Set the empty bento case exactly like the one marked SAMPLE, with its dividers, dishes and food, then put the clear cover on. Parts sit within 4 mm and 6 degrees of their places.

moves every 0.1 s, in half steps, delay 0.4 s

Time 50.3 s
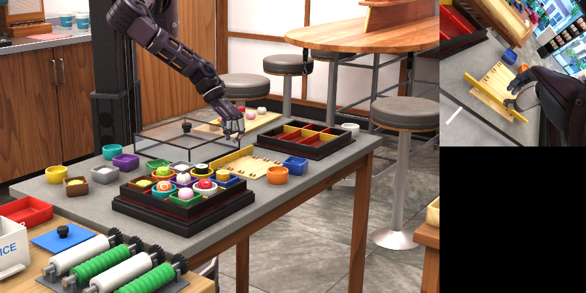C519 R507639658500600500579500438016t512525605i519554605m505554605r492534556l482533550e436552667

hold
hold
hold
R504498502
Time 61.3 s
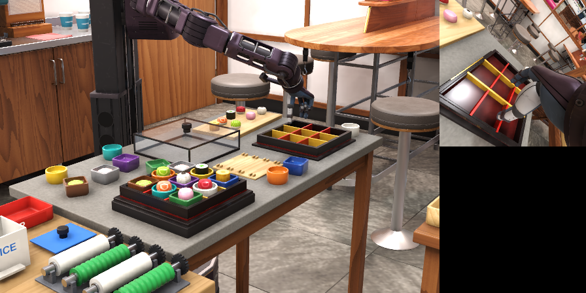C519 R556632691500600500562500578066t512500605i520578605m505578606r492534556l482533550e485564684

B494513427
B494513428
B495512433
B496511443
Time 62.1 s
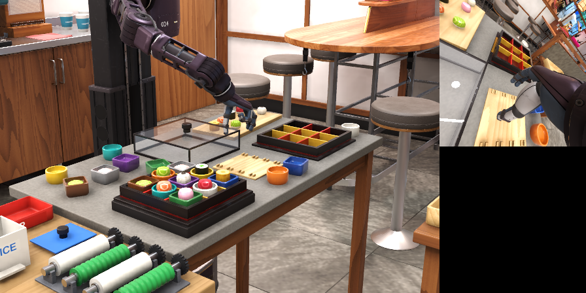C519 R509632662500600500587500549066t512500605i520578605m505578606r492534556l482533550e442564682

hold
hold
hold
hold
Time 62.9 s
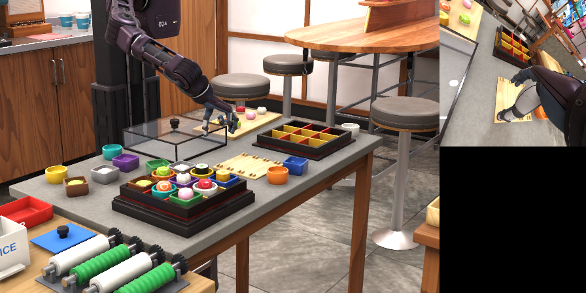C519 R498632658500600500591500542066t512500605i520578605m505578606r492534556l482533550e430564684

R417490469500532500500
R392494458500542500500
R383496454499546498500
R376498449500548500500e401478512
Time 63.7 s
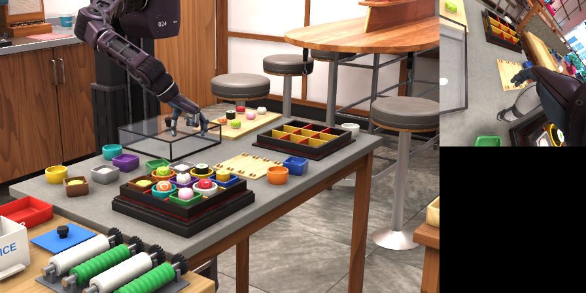C519 R474630648500600500600500510066t512500605i520578605m505578606r492534556l482533550e408560683

R377500450500548500500
R380506451498548501500
R388514454498544501500
R417532466498534501500
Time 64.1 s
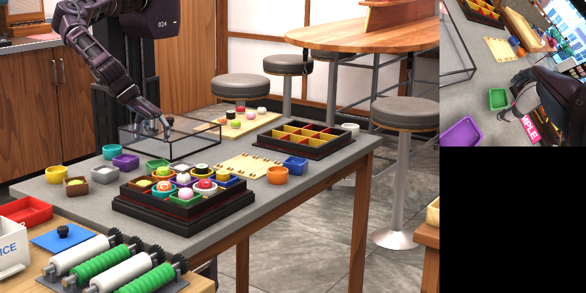C519 R449630637500600500597500476066t512500605i520578605m505578606r492534556l482533550e392556687

R449550478500520500500
R479550491
R494538500
R503520503498502501500
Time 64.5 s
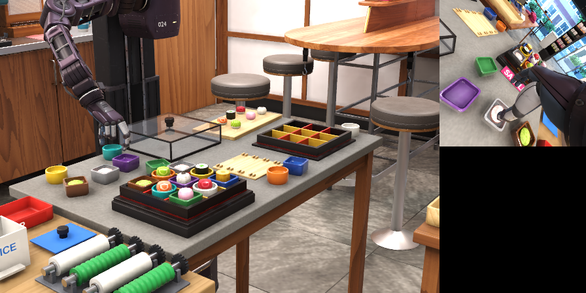C519 R426632627500600500585500447066t512500605i520578605m505578606r492534556l482533550e383555691

R503506503
hold
hold
hold
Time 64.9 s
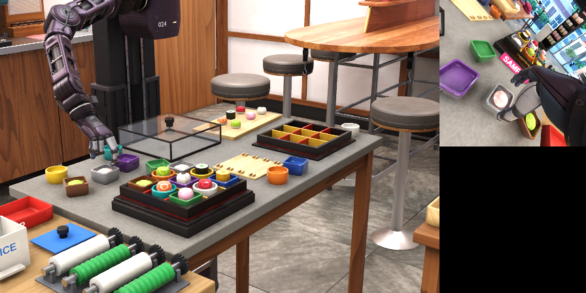C519 R422641625501600500582500442066t512500605i520578605m505578606r492534556l482533550e386559690

hold
R503498503
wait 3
R503510503
R503522503
R504528502
R501526502501498502500
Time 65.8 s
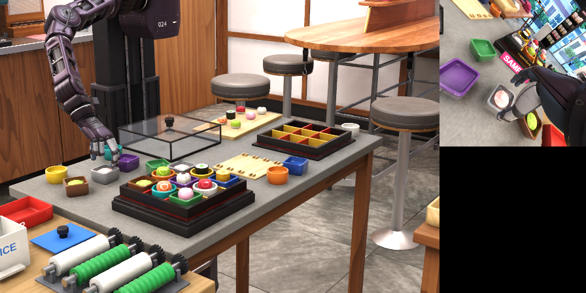C519 R422641625500600500581500442066t512500605i520578605m505578606r492534556l482533550e386560690

R501516502
R500506503500500500500
hold
hold
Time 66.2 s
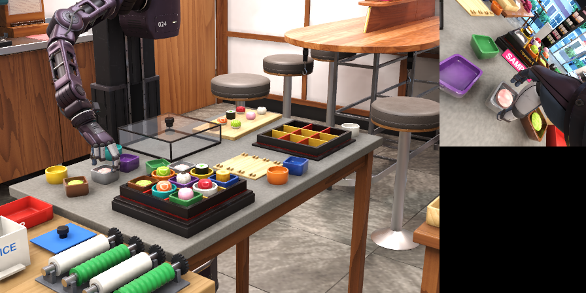C519 R422646625500600500581500442066t512500605i520578605m505578606r492534556l482533550e388563690

hold
R503498503t500505500i500495500m500496500
hold
Ri500495500m500496500
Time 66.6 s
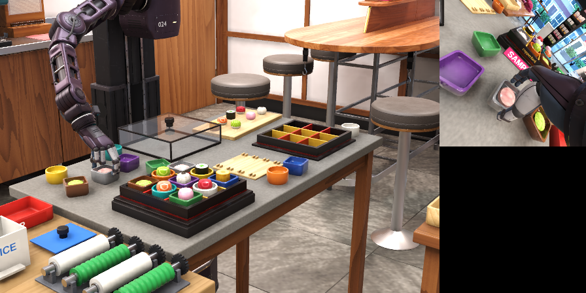C519 R422647625500600500582500442066t512500605i520578605m505578606r492534556l482533550e389565690

Rt500504500i500495500m500495500
Rt500504500i500499500m500495499
Rt500499500m500498499
Rt500504500i500498500
Rt500510500i500495500m500497500r500500498l501500498
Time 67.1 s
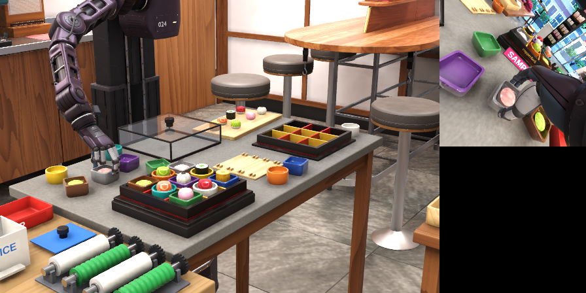C519 R422647625500600500581500442057t512504605i520574605m505575606r492534556l482533550e389565690

Rt501514500i500493500m500495500
Rm500494499r500500497
R501488502i499493500m500493499l500500498e494502502
R501472502t501512499r500500498e484492506
R500444503r500500498l500500498
R503414503
R524406519i500493500r499500498l500501498
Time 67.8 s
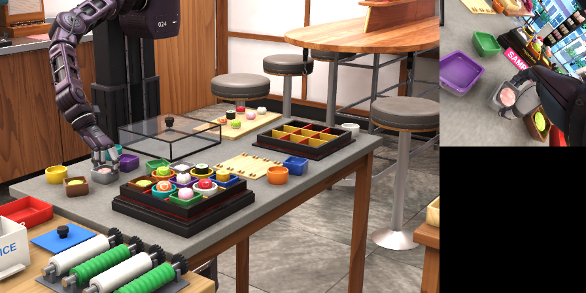C519 R422647625500600500581500442054t512506605i520572605m505573605r492534553l483533548e389565690

R561424545
R594454569r500500498l500501498
R612478580
R618492583500502500500
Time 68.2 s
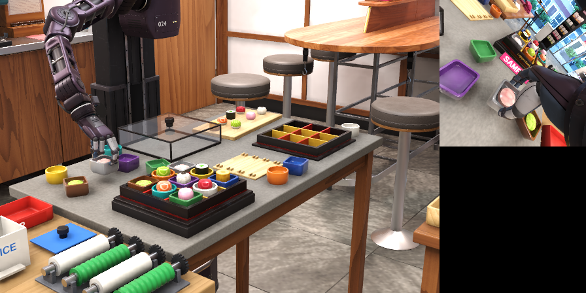C519 R422638625500600500582500442054t513506605i520572605m505572605r492534551l482533546e384559691

R618498583r500501499l500501499
R618498583502502499500
R615498583
R613498582
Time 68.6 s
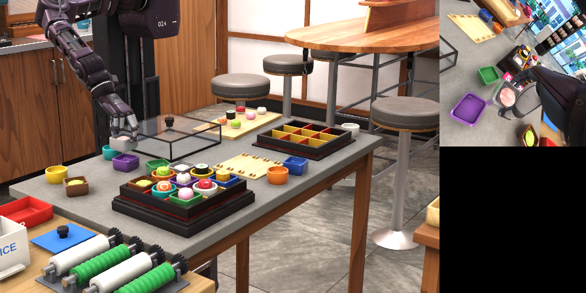C519 R437627636500600500582500442054t513506604i520572605m506572605r492534549l482534544e379552693

R615500583500502500500r500501499e567530476
R615500583
R616498582
R615498583500502500500
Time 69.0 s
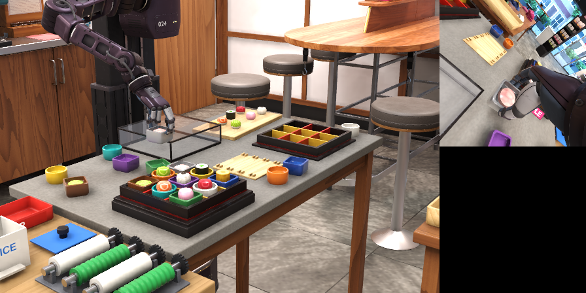C519 R460627652500600500581500441054t513506604i520572605m506572605r492535548l482535543e385555690

R615498583
R615498583e609536498
R615498583e616530505
R615498583499502498500e621524514
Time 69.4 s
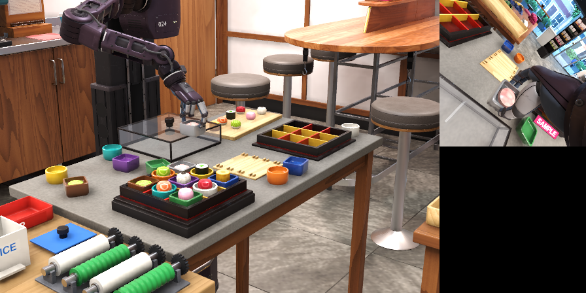C519 R482627668500600500581500441054t513506604i520572605m506572605r492536547l482535543e399562685

R613498584e623518523
R612498583e621516533
R612498583e620516544
R613498584500502500500e619514555
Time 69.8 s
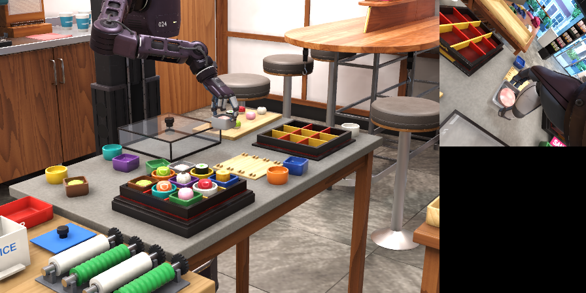C519 R505627684499600500580501440054t513506604i520572605m506572605r492536547l482535543e421569685

R613498584e619510566
R611498581e611506576
R612498583e607502587
R602506575e597502593
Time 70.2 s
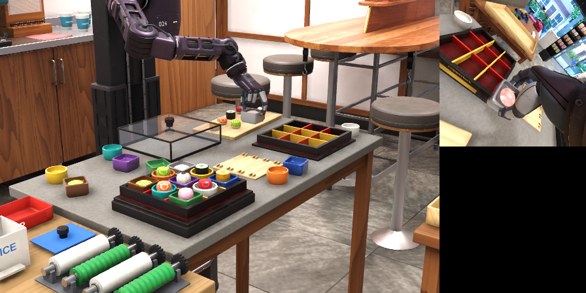C519 R527628700500600500579500439054t513506604i520572605m506572605r492536547l482535543e445573691

R586516566e579502591
R561524545500502497500
R532528525
R511526509
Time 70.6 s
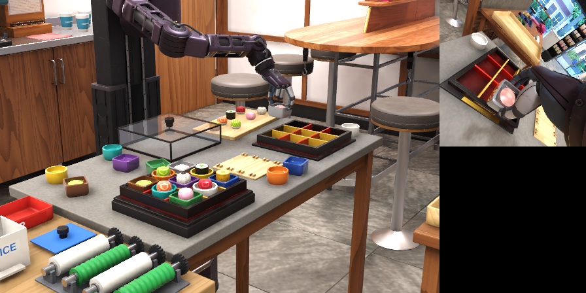C519 R550628716499600500579501438054t513506604i520572605m506572605r492536547l482535543e468574706

hold
hold
hold
hold
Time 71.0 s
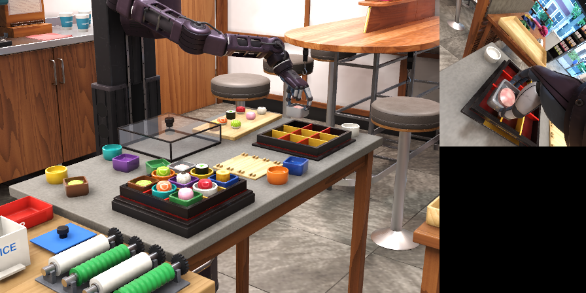C519 R563632726500600500578500438054t513506604i520572605m506572605r492536547l482535543e480575721

hold
R497500500
hold
hold
hold
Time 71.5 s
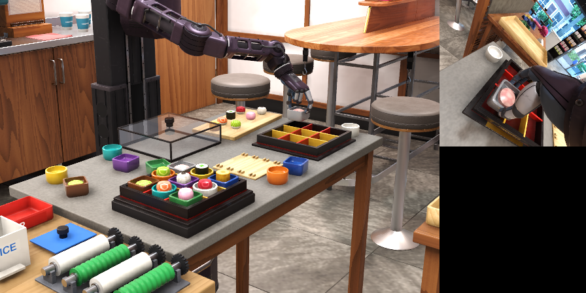C519 R563634726500600500578500438054t513506604i520572605m506572605r492536547l482535543e480576722

R497508500
R497518500
R497528500
R498532501
R498532501
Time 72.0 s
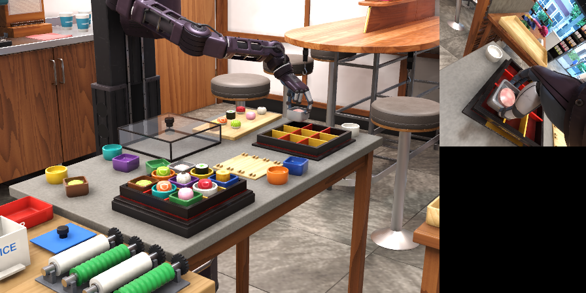C519 R563634726500600500578500438054t513506604i520572605m506572605r492536547l482535543e480577722

R500528503
R500518503497500500500
R498512501
hold
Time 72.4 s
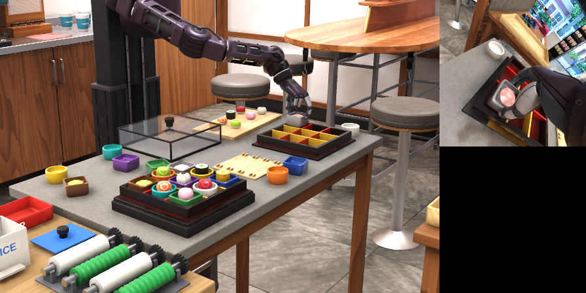C519 R563639725500600500578500438054t513506604i520572605m506572605r492536547l482535543e479579724

hold
R500498503
hold
hold
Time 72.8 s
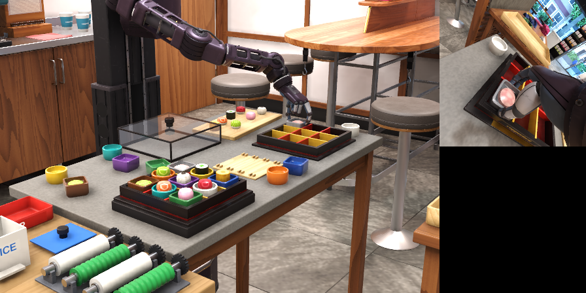C519 R563644725500600499578500438054t513506604i520572605m506572605r492536547l482535543e480581726

hold
Rt500510500i499495500m500496500
Rt500503500i500498500m500499500
Rt500499500i500501500m500501500
Rt500497500i500503500m500503500
Rt500495500i500505500m500505500
R498500501
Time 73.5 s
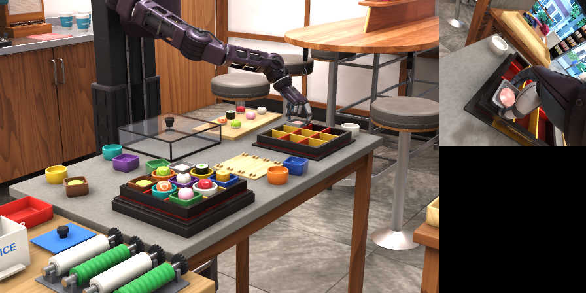C519 R563644725500600499578499438054t513506604i520572605m506572605r492536547l482535543e480581726

Rt500498500r500500502l500498502
Ri500501500r500499503l500499502
R500496503r500498504l500498504
R500480503r500499505
R494462500
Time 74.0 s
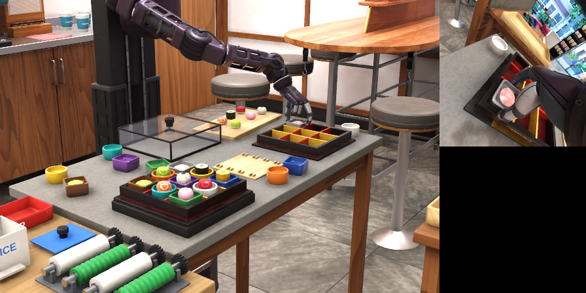C519 R563644725500600499578499438064t513501605i520577605m506577606r492536547l482535543e480581726

R468450485500502500500r500500503l501500501
R439448466500506500500l501500501e451482413
R406460447500510500500r500500502l500500501e426486397
R385480435501514502500l500500501e409494401
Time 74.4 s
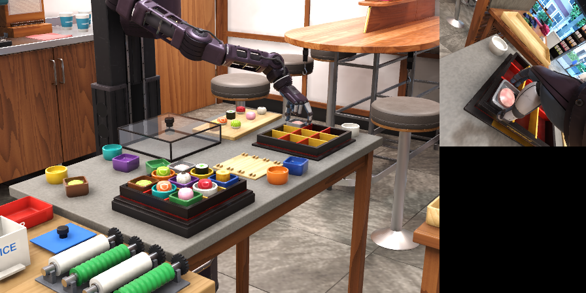C519 R563643725500600499578499438065t512500604i520578605m506578605r492534552l482533547e480581726

R376494430501514502500l500500501e394502412
R375498429501514502500l500500502e388502423
R373500430500514500500e386496432
R373500430498514501500e384490442
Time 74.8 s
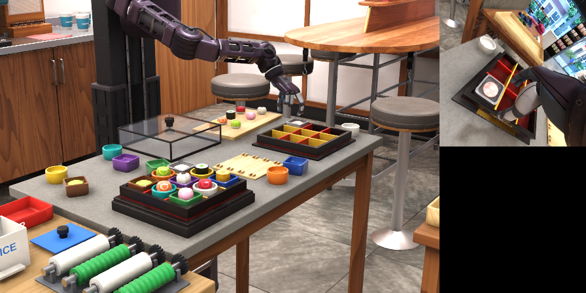C519 R553634719501600499576499435065t512500605i520578605m506578605r492534555l482533548e471578711

R373502430500514503500e381486452
R375502429501514502500e378480460
R376500430501514502500
R374500432501514502500
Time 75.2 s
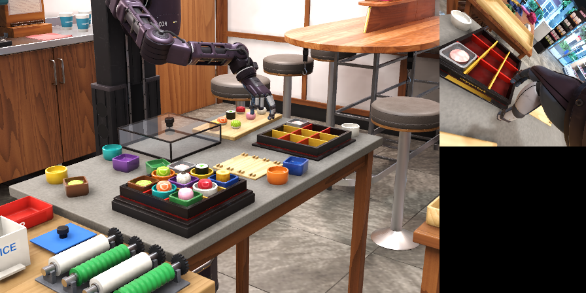C519 R529633705501600500570499428065t512500605i520578605m506578605r492534556l482533550e450578695

R376498430500514500500
R377500432500514500500
R379498431498514501500
R376500430500514503500
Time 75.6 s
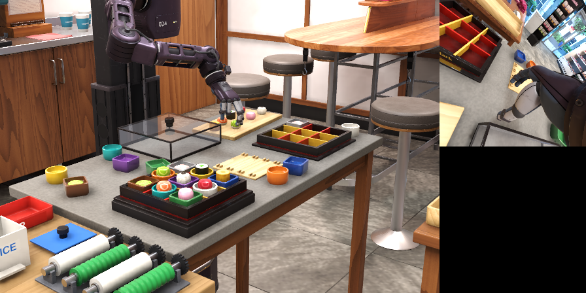C519 R504633691501600500563499422065t512500605i520578605m506578605r492534556l482533550e426574687

R377500432500512500500
R379500431500514500500
R377498429500514500500
R377498429500514500500
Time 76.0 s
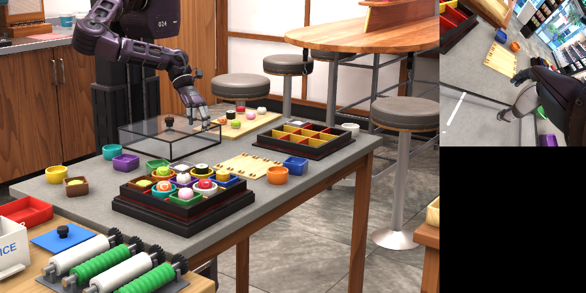C519 R479633677501600500555500416065t512500605i520578605m506578605r492534556l482533550e402568686

R376498430500514500500
R377500432498514501500
R379500431500514503500
R377498429498514501500
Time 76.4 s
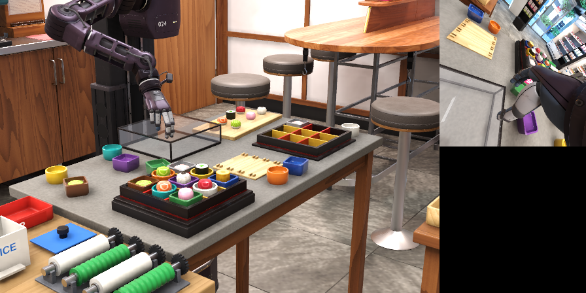C519 R455633663500600500547500412065t512500605i520578605m506578605r492534556l482533550e384558691

R377498429500514500500
R380500432500514500500
R383500432500514500500
R390504437500512500500
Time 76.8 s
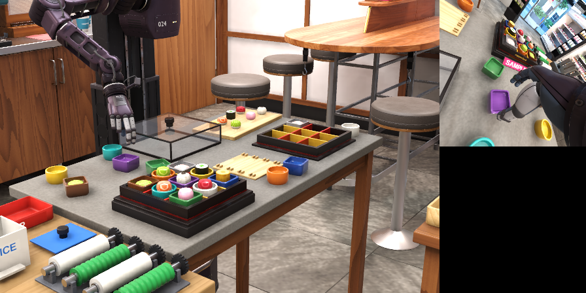C519 R431633649500600500539500408065t512500605i520578605m506578605r492534556l482533550e374549696

R410510448498510501500
R433518460498508501500
R450524470498506501500
R469530482
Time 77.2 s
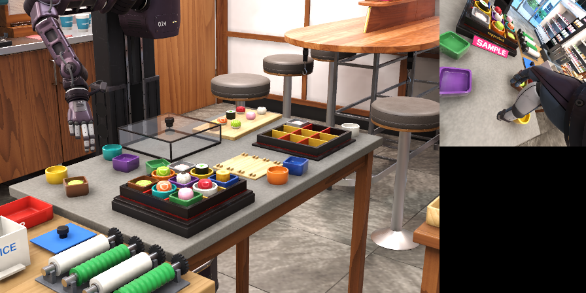C519 R406634635501600501530500405065t512500605i520578605m506578605r492534556l482533550e370545698

R486532493
R498522501
hold
R505500503
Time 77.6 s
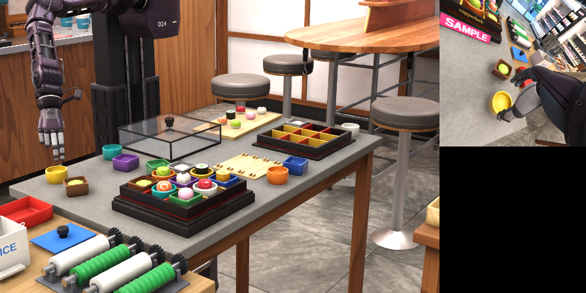C519 R391637625500600500524500403065t512500605i520578605m506578605r492534556l482533550e373549697

hold
hold
hold
R505510506
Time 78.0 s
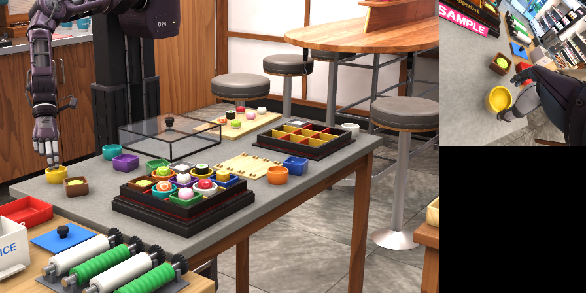C519 R389641624500600500524500403065t512500605i520578605m506578605r492534556l482533550e374553696

R505522506500502500500
R507528505
R507526505
R504516505
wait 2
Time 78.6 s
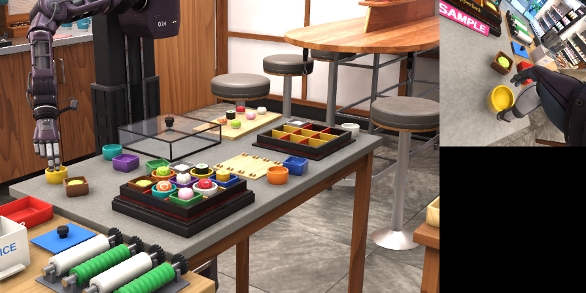C519 R389644624500600500524500403065t512500605i520578605m506578605r492534556l482533550e375554695

hold
hold
hold
Rt500505500i500496500m500495500
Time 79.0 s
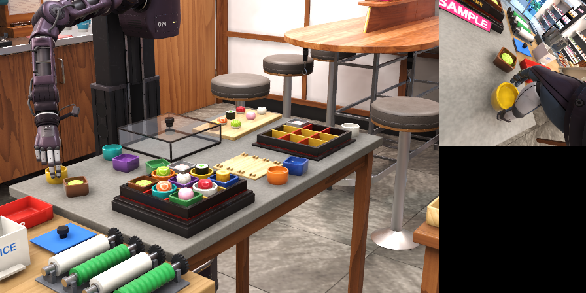C519 R389647625500600500523500403065t512500605i520578605m506578605r492534556l482533550e377557695

hold
Rt500505500i500496500m500495500
Rt500505500i500496500m500495500
Rt500505500i500496500m500495500
Rt500499500i500495500m500500499
Rt500502500i500499500m500499500
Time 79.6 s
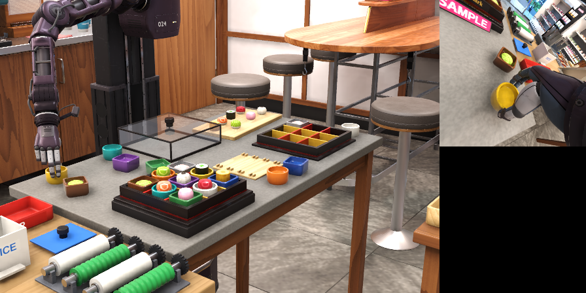C519 R389647625500600500523500403057t513504605i520574605m506573605r492534556l482533550e377557695

Rt500507500i500499500m500497499r500500499l500500499
Rt501513500i499497500m500494500r500500497l501500498
Rt501514499i499495500m500494499
R504490502i499494500m500493499r500500498l501500498
R504476502r500500498l501500498
R504448502r500500498l500500498
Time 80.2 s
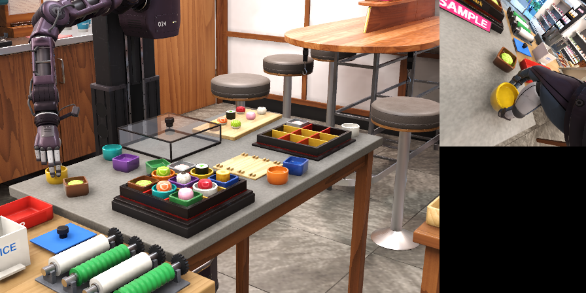C519 R389647625500600500523500403053t512505604i520571605m506571605r492534555l482533550e377557695

R504418505r500500498l500500498
R504398505
R504396505r499500498l500500498
R505416506e474454522
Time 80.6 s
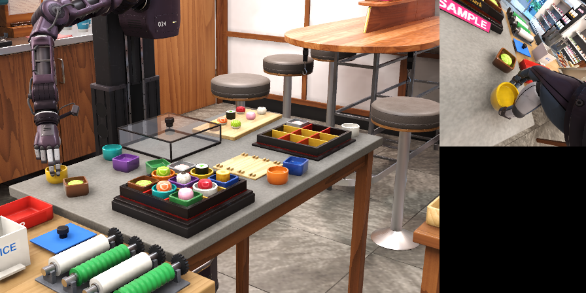C519 R389646624500600500523500403051t513507604i520571606m506571605r492534552l483533547e376556695

R505440503r500500498l500501499e482476516
R504466505
R503486503
hold
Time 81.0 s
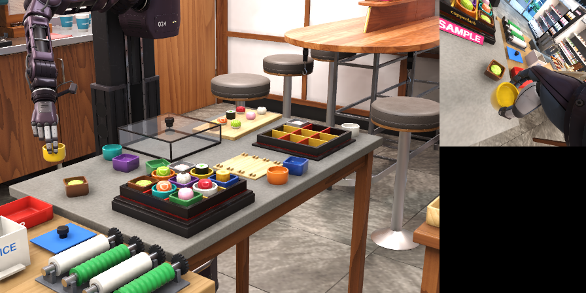C519 R389629624500600500523500403051t513507604i520571606m506571605r492534550l482533545e371544698

Rr500501499l500501499
hold
hold
hold
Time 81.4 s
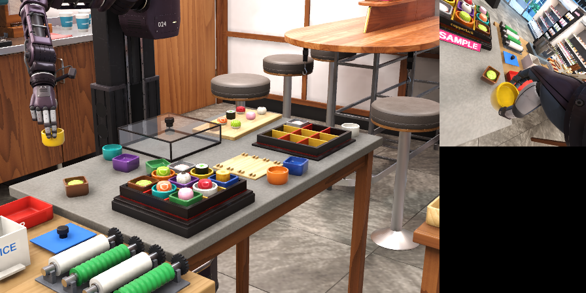C519 R389620624500600500523500403051t513507604i520571606m506571605r492534548l482534544e368540701

R505498503t500512500r499501499
R507498505
R507498505
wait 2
B501498502
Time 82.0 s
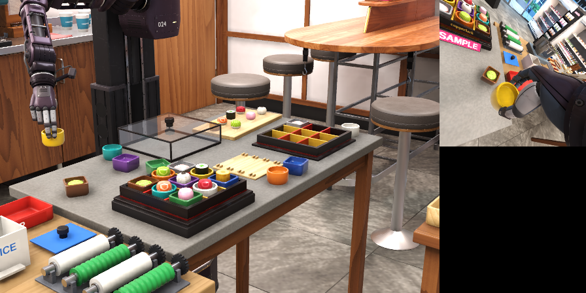C519 R389621624500600500523500403051t513507605i520571606m506571605r492535547l482535543e368540701

B507490511
B516479524
B525468537
B532460547
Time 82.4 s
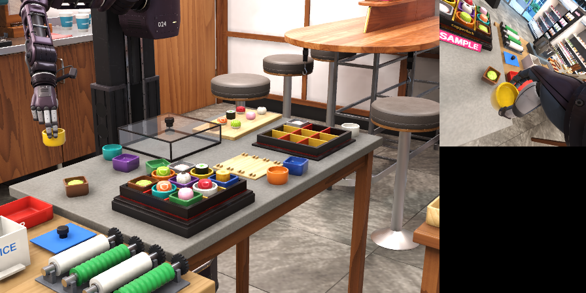C519 R390621625500600500523500403051t513507605i520571606m506571605r491535547l482535543e368540701

B536456551
B535456551
B531461546
R502494509 B524470536
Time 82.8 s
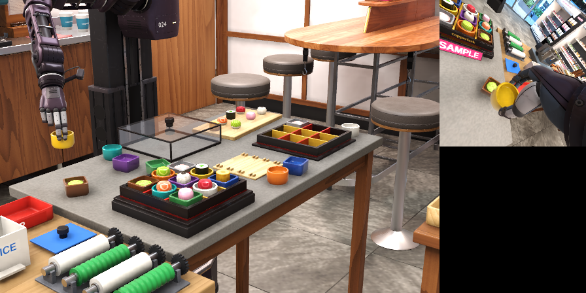C519 R401620614500600499529499404051t512507605i520571606m506571605r491535547l482535543e374540687

B516480523
hold
hold
hold
